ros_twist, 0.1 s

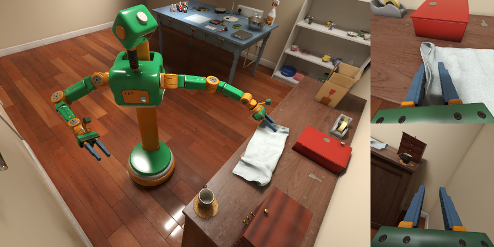R 463 -92 890, 71 71 -4, 67 -65 35, 30. L 241 753 821, 43 74 -51, 88 -46 6, 25. Camera 908 200 1554, -69 6 -72, 4 100 5

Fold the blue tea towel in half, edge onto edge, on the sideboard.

right_twist: {linear: {x: 0.000, y: 0.000, z: 0.000}, angular: {x: 0.00, y: 0.00, z: 0.00}}
right_gripper: {position: 0.030}
left_twist: {linear: {x: -0.041, y: 0.029, z: 0.006}, angular: {x: -0.09, y: -0.27, z: 0.18}}
left_gripper: {position: 0.029}
